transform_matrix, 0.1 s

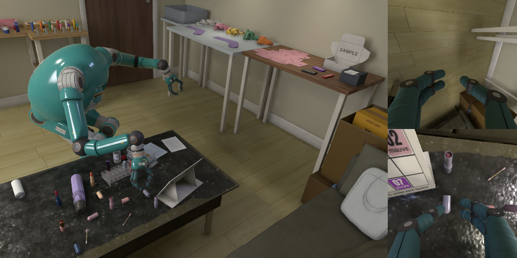R 564 -494 468, 22 -33 -92, -65 -75 11, 28, tips 0 -23 145, 12 22 147, -12 22 146. L 560 414 575, 47 19 -86, 67 56 48, 27, tips 0 23 145, 12 -21 146, -12 -21 146. Base. Camera 895 -1522 1438, -9 85 -51, 99 14 6
right matrix: 0.725 -0.654 0.216 0.564 -0.577 -0.748 -0.329 -0.494 0.376 0.114 -0.920 0.468; gripper: 0.028; thumb: 0.000 -0.023 0.145; index: 0.012 0.022 0.147; middle: -0.012 0.022 0.146
left matrix: -0.576 0.672 0.466 0.560 0.806 0.561 0.188 0.414 -0.135 0.484 -0.864 0.575; gripper: 0.027; thumb: 0.000 0.023 0.145; index: 0.012 -0.021 0.146; middle: -0.012 -0.021 0.146
base: 0.000 0.000 0.000

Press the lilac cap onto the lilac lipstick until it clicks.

right matrix: 0.693 -0.684 0.226 0.571 -0.605 -0.723 -0.335 -0.491 0.392 0.095 -0.915 0.459; index: 0.012 0.023 0.147
left matrix: -0.575 0.671 0.467 0.560 0.806 0.561 0.187 0.414 -0.136 0.484 -0.864 0.575; gripper: 0.028; thumb: 0.000 0.024 0.145; index: 0.012 -0.022 0.146; middle: -0.012 -0.022 0.146
